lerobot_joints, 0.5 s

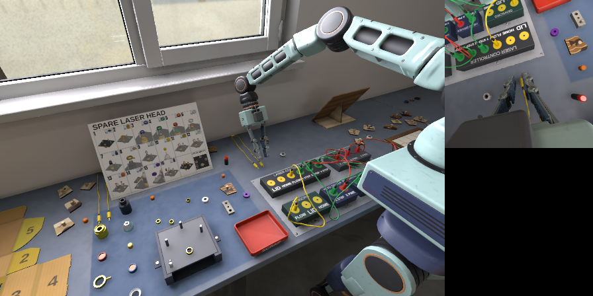R joints 1 74 32 65 -22 78 -149, 480 170 59, -53 0 -85, 3 100 -2, 19. Torso joints 453. Base. Camera -118 592 587, 76 -32 -57, -41 -91 -4
{"j1.pos": 0.9, "j2.pos": 74.3, "j3.pos": 32.1, "j4.pos": 65.1, "j5.pos": -21.8, "j6.pos": 78.4, "j7.pos": -149.0, "grip.pos": 14, "t1.pos": 453.3, "forward.pos": 0.0, "left.pos": 0.0, "turn_left.pos": 0.0}

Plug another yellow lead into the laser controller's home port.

{"j1.pos": 1.4, "j2.pos": 75.2, "j3.pos": 32.4, "j4.pos": 65.2, "j5.pos": -22.2, "j6.pos": 77.5, "j7.pos": -150.9, "grip.pos": 14, "t1.pos": 453.3, "forward.pos": 0.1, "left.pos": -0.1, "turn_left.pos": 0.0}
